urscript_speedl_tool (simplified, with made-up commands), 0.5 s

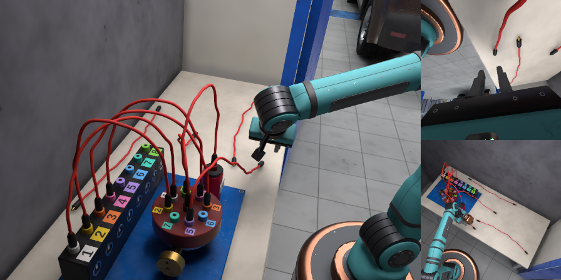R 208 581 840, 15 83 54, -96 0 27, 27. Base. Camera 704, 4 56 83, 100 -7 0

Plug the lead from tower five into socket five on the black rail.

speedl(in_tool([-0.013, 0.031, 0.120, 0.12, 0.05, 0.18]), a=5)
rq_move(193)
set_base([0.000, 0.000, 0.000])
